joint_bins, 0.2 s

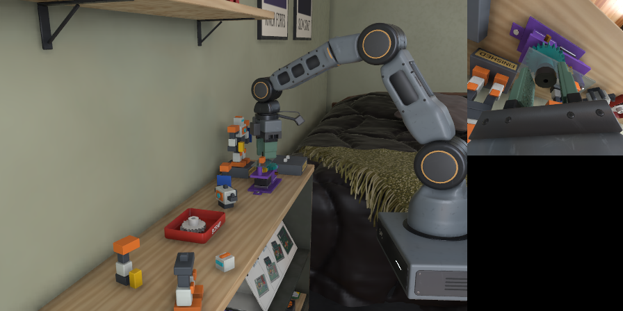R joints 28 23 93 0 63 126, 495 -246 99, 1 0 -100, -44 90 0, 37. Torso joints 428. Camera 461 999 414, 10 -96 -25, -99 -10 -2

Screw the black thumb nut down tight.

128 127 129 128 128 61 101 128
